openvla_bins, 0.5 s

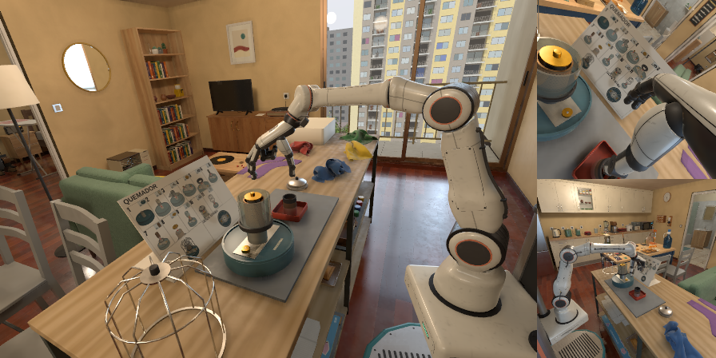R 16 -22 999, 8 91 40, -99 4 11, 120, tips 21 -4 176, 34 137 178, 9 137 178, -14 57 94, -31 56 85. Camera 1426, -8 -91 -40

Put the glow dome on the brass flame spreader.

154 124 202 131 162 142 224 128 128 128 128 128 128 128 128 128 128 128 128 128 128 128
